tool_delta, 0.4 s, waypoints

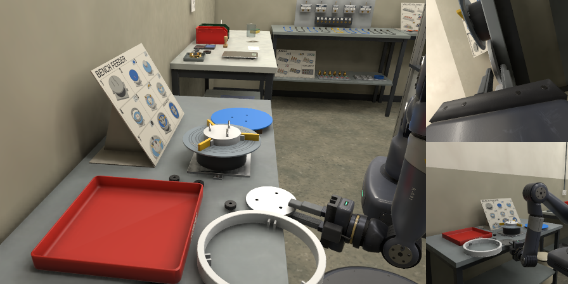R 191 477 661, -86 -1 51, -1 100 0, 20. Camera 479, 1 42 91, 100 -1 0

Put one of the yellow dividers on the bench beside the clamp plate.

R500493477500500500500
